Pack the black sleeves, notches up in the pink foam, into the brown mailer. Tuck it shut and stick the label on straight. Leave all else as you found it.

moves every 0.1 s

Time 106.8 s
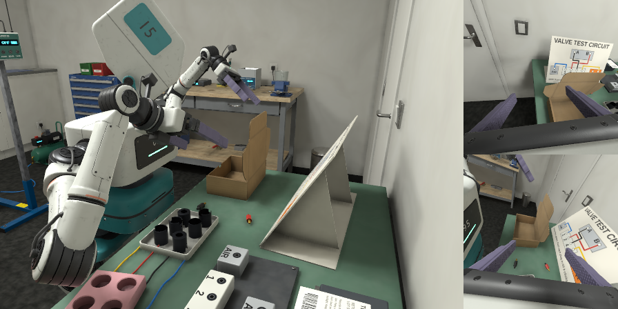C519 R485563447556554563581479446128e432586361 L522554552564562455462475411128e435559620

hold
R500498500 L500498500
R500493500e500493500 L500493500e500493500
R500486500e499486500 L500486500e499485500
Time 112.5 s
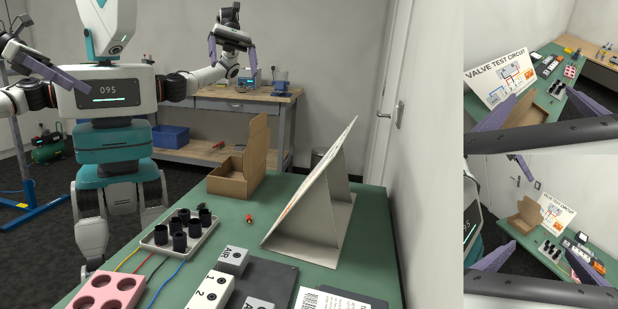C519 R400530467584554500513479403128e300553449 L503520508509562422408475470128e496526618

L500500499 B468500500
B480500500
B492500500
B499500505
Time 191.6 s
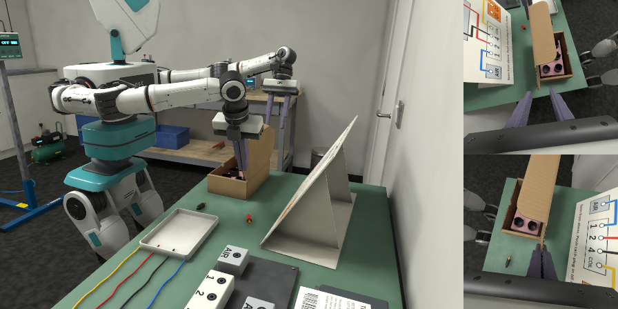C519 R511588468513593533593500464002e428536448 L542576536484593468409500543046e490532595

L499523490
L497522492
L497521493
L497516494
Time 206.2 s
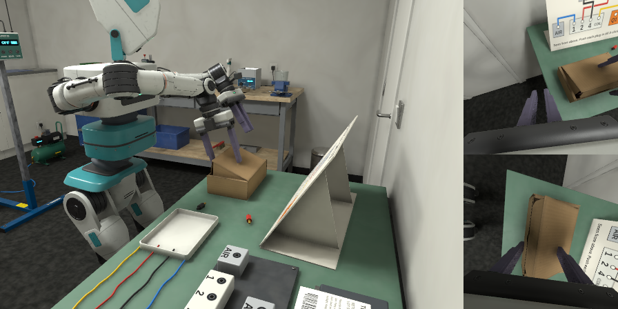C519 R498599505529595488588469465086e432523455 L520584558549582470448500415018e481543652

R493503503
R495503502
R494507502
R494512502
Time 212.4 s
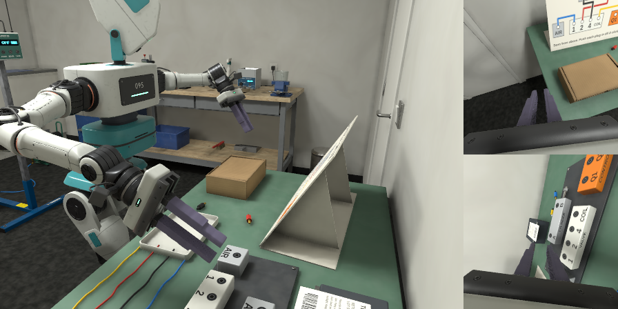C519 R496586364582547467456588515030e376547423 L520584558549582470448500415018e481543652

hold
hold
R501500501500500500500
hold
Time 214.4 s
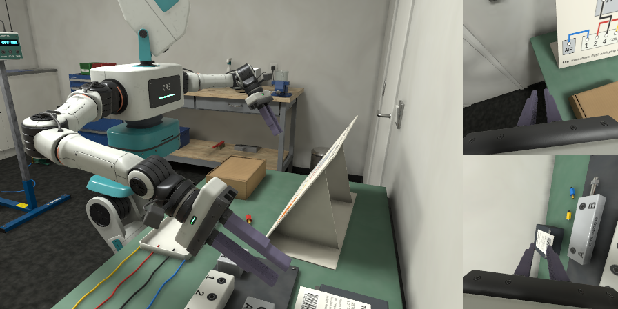C519 R523586352582547466457588518030e403547412 L547584547549582470448500415018e509543641

R508522501
R510526501
R510524500500499500500
R511518498
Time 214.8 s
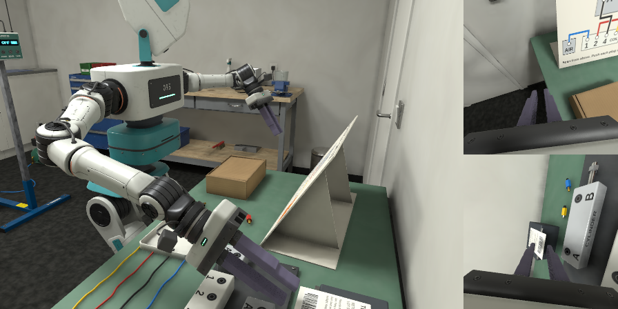C519 R528597352582547467456588518030e409552413 L548584547549582470448500415018e509543641

R513512496
R515506494
R514504494
R509501496
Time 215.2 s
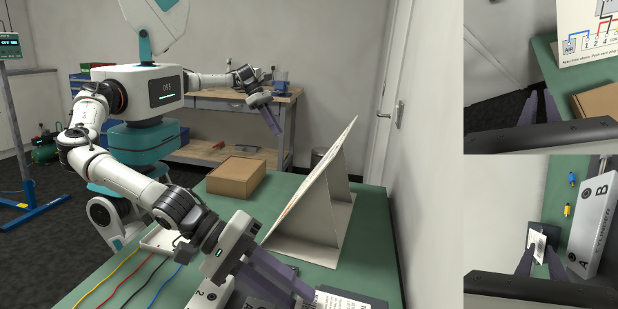C519 R534600350582547468456588518030e418556415 L548584547549582470448500415018e509543641

hold
hold
R499500500500500500470
R500500500
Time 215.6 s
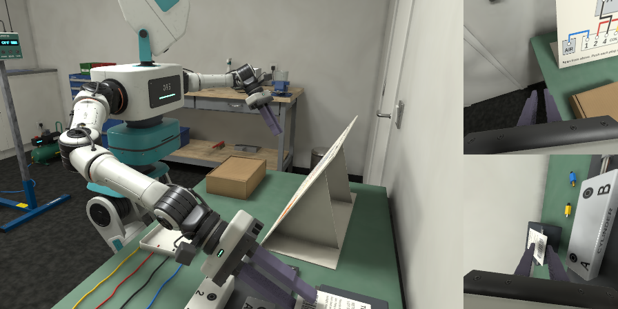C519 R534600350582547468456588518030e419556416 L548584547549582470448500415018e509543641

hold
hold
hold
hold
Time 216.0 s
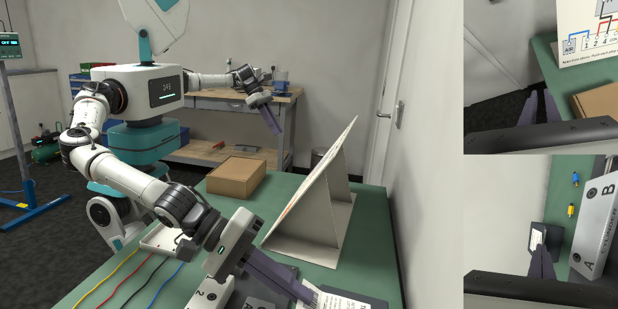C519 R535598350583546467458589517000e419556416 L548584547549582470448500415018e509543641

R497507500
R491501502
R485492505
R485478505
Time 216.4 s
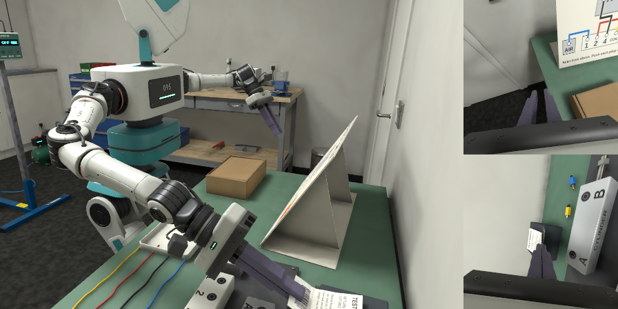C519 R530595351582547467457588517000e414554414 L548584547549582470448500415018e509543641

R489466505
R489464506502499501500
R487465508504498502500
R482470512508496505500
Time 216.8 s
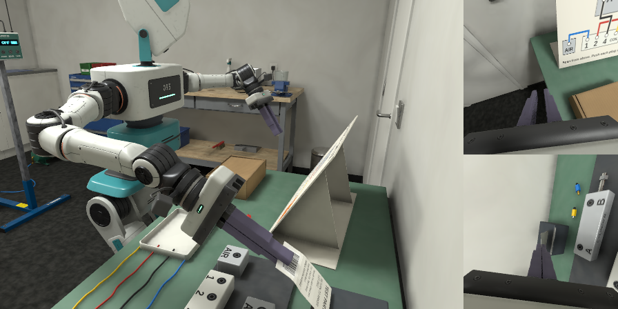C519 R525580354581550471454586520000e406546412 L548584547549582470448500415018e509543641

R477475516512493507500
R476478520514491508500
R476480524515491509500
R480483529514490508500
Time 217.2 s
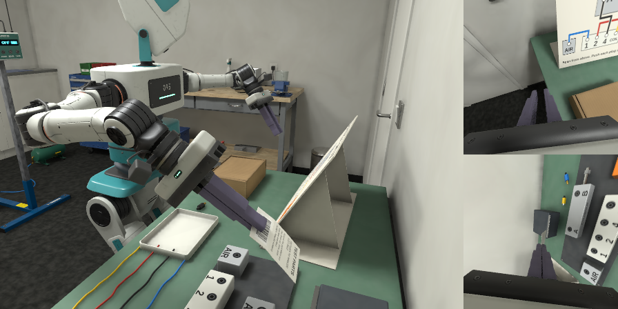C519 R514570363577564492441575531000e402541412 L548584547549582470448500415018e509543641

R484485534512489506500
R489489541509486503500
R494491547505482499500
R498494552504481497500
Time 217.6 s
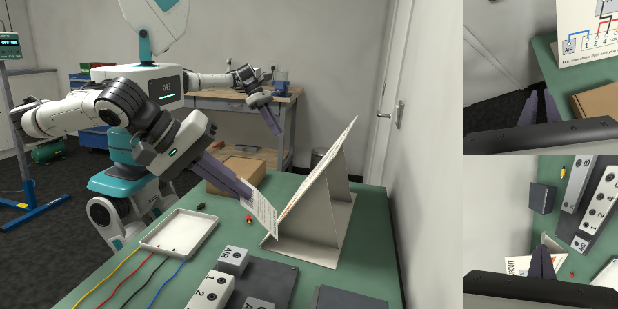C519 R510566382574565516433570524000e400540412 L548584547549582470448500415018e509543641

R501496555504481497500
R501498557503481497500
R501498557503481497500e499500500
R501497557504481498500
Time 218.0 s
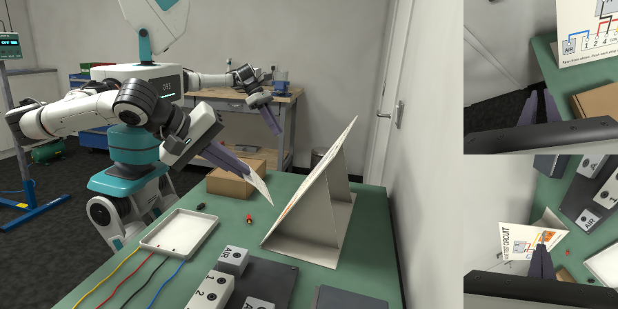C519 R510564406569561539431572508000e398541412 L548584547549582470448500415018e509543641

R501497557504481498500
R501498556504481497500
R499497556503481497500
R499497556503482497500
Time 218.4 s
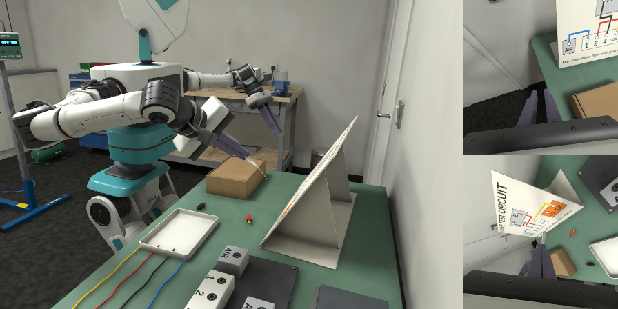C519 R510563431557556560434575492000e401542412 L548584547549582470448500415018e509543641

R499498556504482497500
R498500555504481497500e516503501
R497501554503482497500
R497503553500484495500
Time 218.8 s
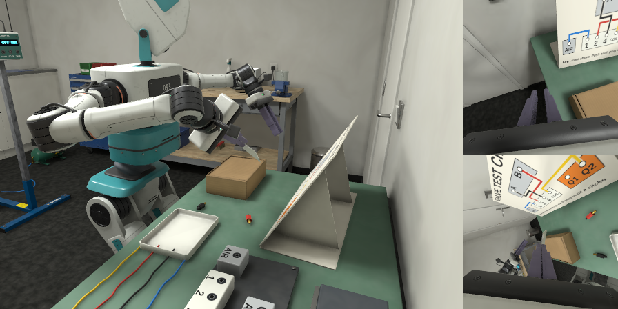C519 R509563456541551576442579479000e408544412 L548584547549582470448500415018e509543641

R497506553498487493500 L497500499500499501495
R497508552497489490500 L479507493502495504500
R496510551496490489500 L460514486504492508500
R496512551495490488500 L452517483506490510500
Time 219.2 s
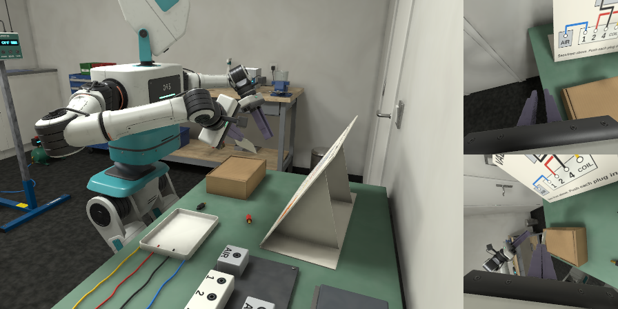C519 R508567479535550579459584465000e411547413 L536588543544587477456499410015e513543634

R496514551495490488500 L455516485506490510500
R496514551495491488500e513503503 L472509491503494506500
R496515548496492489500 L490503498501498502500
R497520533497494493500 L499500501
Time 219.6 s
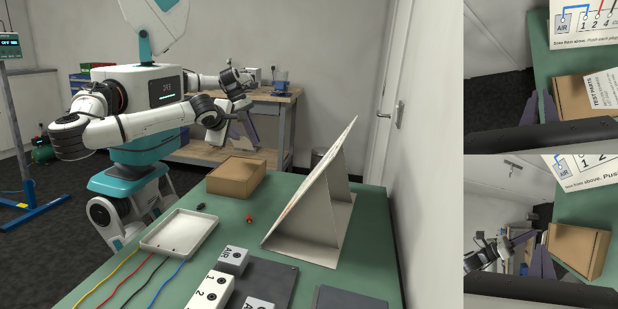C519 R506574501533550580479587454000e416549414 L526591540540590484463500407013e517544622

R498525516499497497500
R499517505
R500506501500500500500
hold
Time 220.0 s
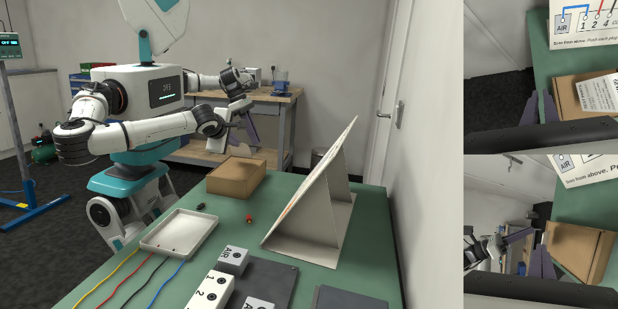C519 R506580503532550581481587454000e417552415 L526591540540590484463500407013e517544622

hold
hold
hold
hold
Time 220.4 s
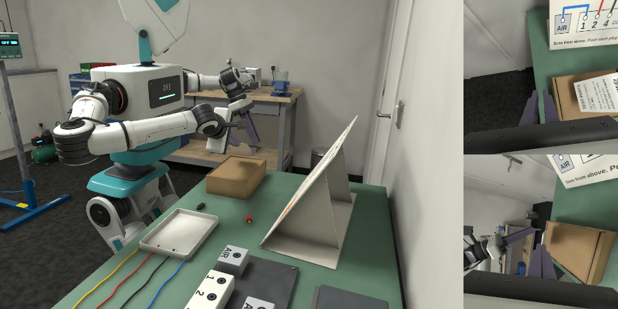C519 R506580503532550580481587454000e418552415 L526591540540590484463500407013e517544622

L499500500
hold
hold
hold
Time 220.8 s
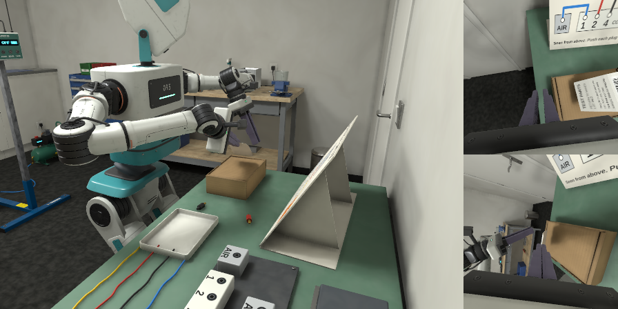C519 R506580503532550580481587454000e418552415 L526591540540590484463500407013e517544622

R499509499
R498518497
R498520495
R498518495 L499500497
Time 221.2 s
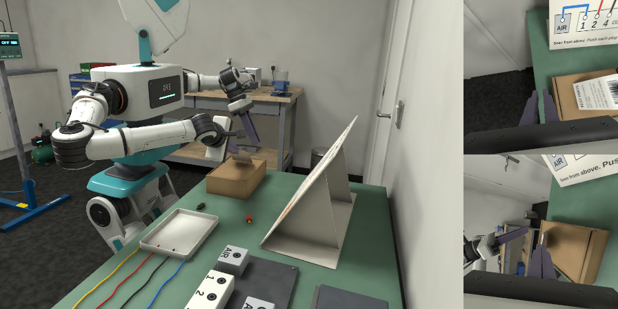C519 R505587501532550580481587454000e416554415 L526591540540591484463500407013e517544622

R498517495 L492501483499500499500
R498516494 L484502468499500497500
R498514494 L480503461499500496500e507496453
R498514495 L481503461498500496500
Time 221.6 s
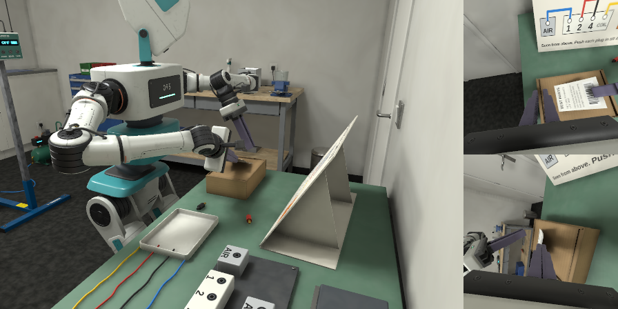C519 R504593499532550581481587454000e414557415 L519592526543588483463500407013e520543608

R499514497 L483505465498500496500
R499514499 L485509471499500497500e499497464
R500508500 L490515481e499494479
Re500500500 L495520491e499501492
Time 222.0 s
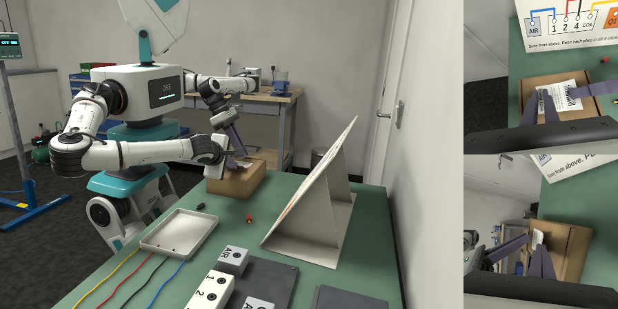C519 R504598499532550581481587454000e413559415 L514597515547587482463501407013e520542593

R500500500 L499519497e500506499
L499515499
L500508500
hold
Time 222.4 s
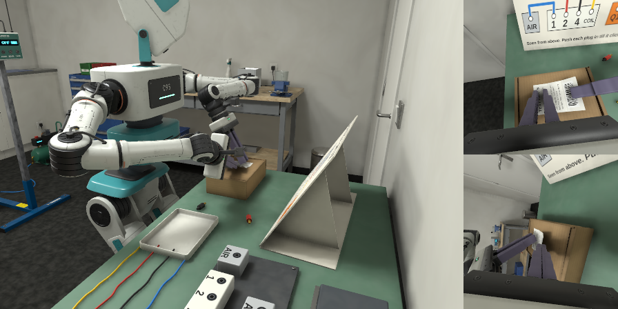C519 R504598499532550580482587454000e413559415 L513601515547586481463500407013e520544592

hold
hold
hold
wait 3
R500501500500500500516
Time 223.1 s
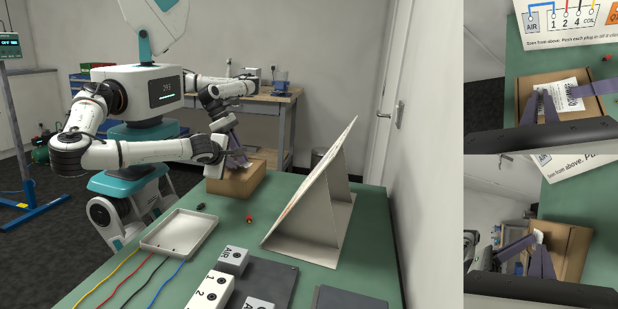C519 R504598499533550580482587454000e413559415 L513601515547586481463500407013e520544592

hold
hold
R500500500
hold
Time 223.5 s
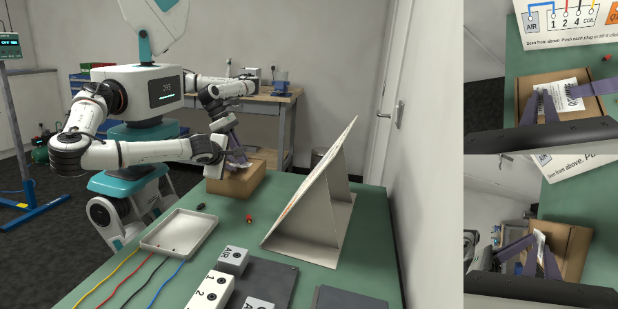C519 R504598499533550580482587453016e413559415 L513601515547586481463500407013e520544592

L500505500
R499500495
R496499488
R494497482 L500502499
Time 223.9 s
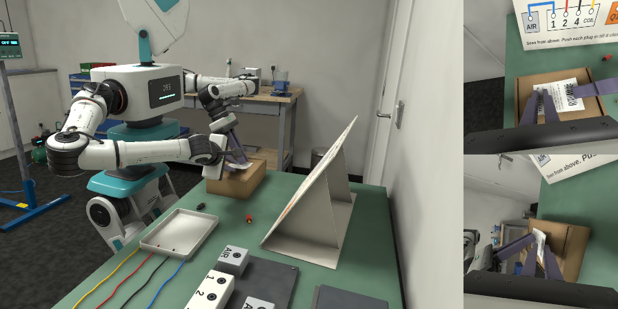C519 R503598496533550580482587453016e411558414 L513601515547586481463500407013e520544592

R493495479 L499495498
R491491477 L496492490
R489485474 L491494477
R489480471500500500524 L490501475
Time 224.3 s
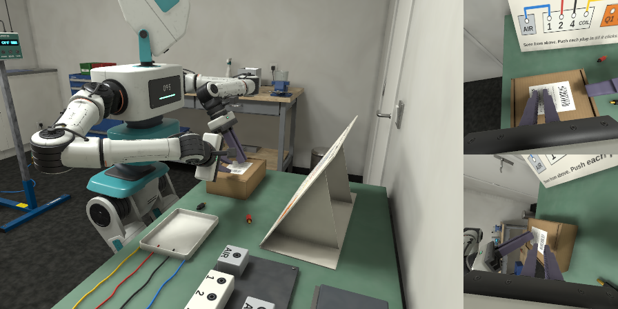C519 R499594486533550580482587453016e404556413 L511599510546587482463500407013e519543586

R488479469 L494509486
R488476470 L499511496
R488472471 L500506500
R489471470 L499501499
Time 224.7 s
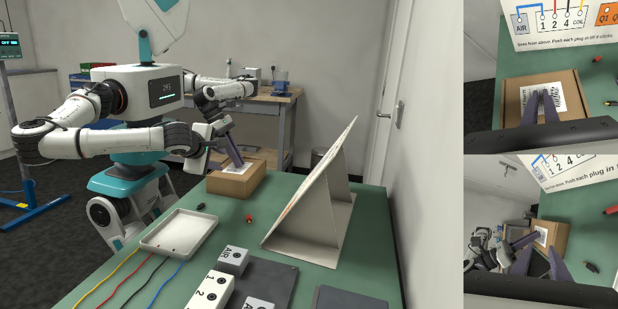C519 R493583473533550580482587453040e396551412 L510601506547586482463500407013e518544582

R489469470 L499495498
R491475477 L496492490
R495489490 L491494477
R499498498 L490502475
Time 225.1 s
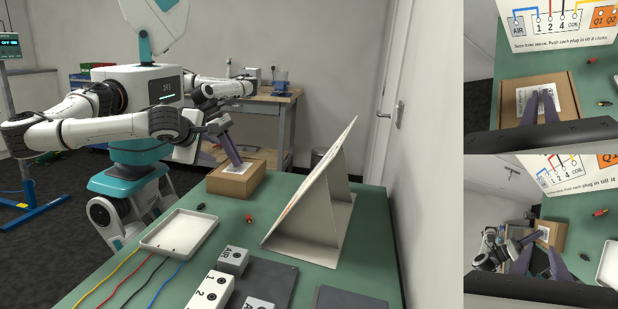C519 R490573463533550580482587453040e393548412 L508599501546587482463500407013e516543577

L494510486
R501500501 L498511496
hold
hold
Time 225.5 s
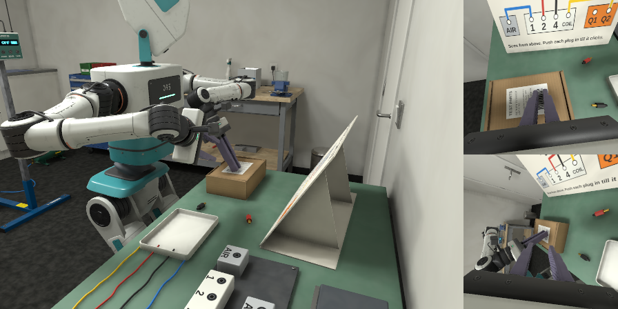C519 R490573464533550580482587453040e393548412 L506601497547586482463500407013e515544573

hold
hold
L500492501
L501480503500500501537
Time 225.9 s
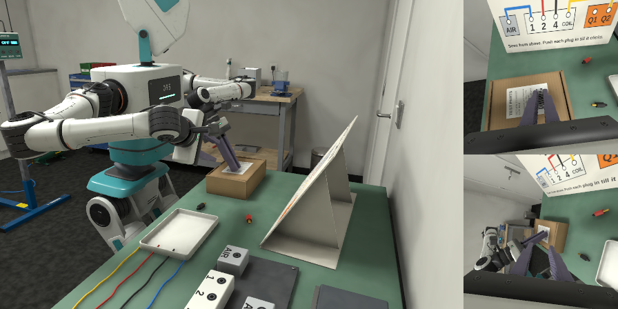C519 R490573463533550580482587454040e393548412 L506600497547587482463500407013e515543573

L506476513500500501500
L511480525
L516485534501500502500
L518487538501500502500
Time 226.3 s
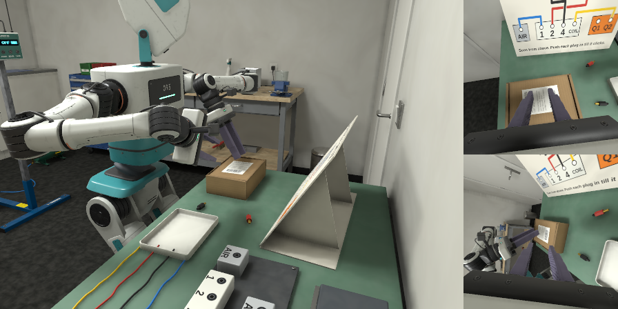C519 R490573463533550580482587454040e393548412 L511591507545587482463500407049e518539584

L518488540501500502500
L518488541501500503500
L519488541502500503500
L519488541
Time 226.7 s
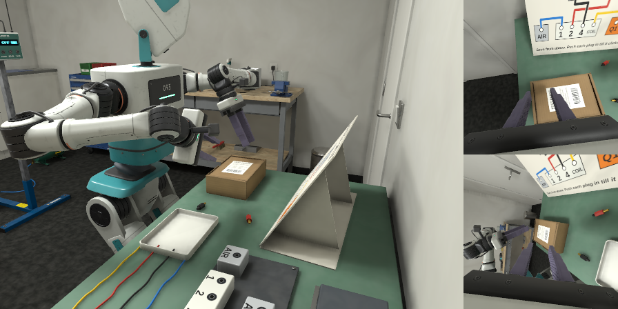C519 R490573463533550580482587454040e393548412 L519586525542589483462499407050e520538605

L519488541501499502500e494494547
L517489538501499502500
L510493523501500501500
L503498508
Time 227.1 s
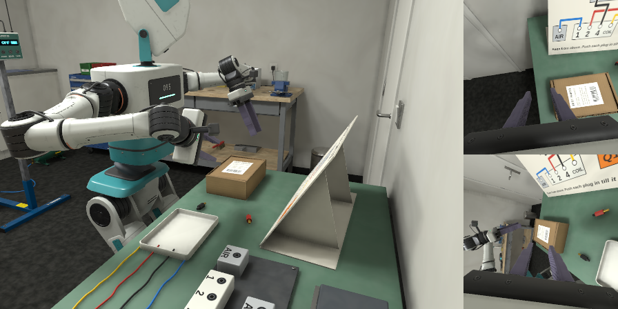C519 R490573463533550580482587454040e393548412 L526581540540590483462499407050e517537622

L501500500
hold
hold
hold
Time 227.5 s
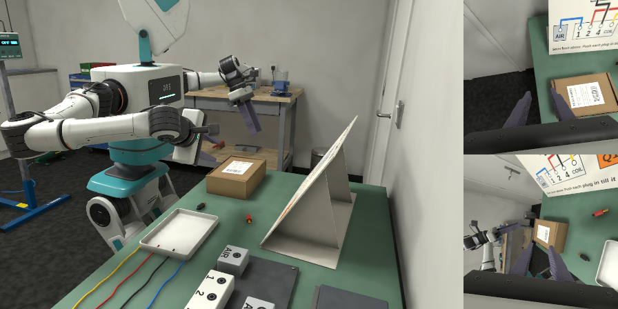C519 R490573463533550580482587454040e393548412 L526581540540590484463500407050e517537622

hold
hold
hold
hold
